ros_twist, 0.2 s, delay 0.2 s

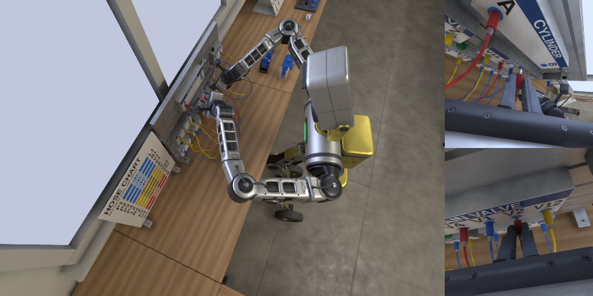R 541 -303 204, 60 -17 -78, -26 -97 0, 11. L 535 -136 328, 48 -69 -54, -18 -68 71, 12. Base. Camera 329 456 1155, 11 -39 -91, -99 -14 -6

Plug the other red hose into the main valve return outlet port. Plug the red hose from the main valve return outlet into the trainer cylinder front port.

right_twist: {linear: {x: 0.033, y: -0.007, z: 0.001}, angular: {x: 0.01, y: -0.03, z: 0.00}}
right_gripper: {position: 0.000}
left_twist: {linear: {x: 0.000, y: 0.000, z: 0.000}, angular: {x: 0.00, y: 0.00, z: 0.00}}
left_gripper: {position: 0.000}
cmd_vel: {linear: {x: -0.002, y: 0.000}, angular: {z: 0.00}}
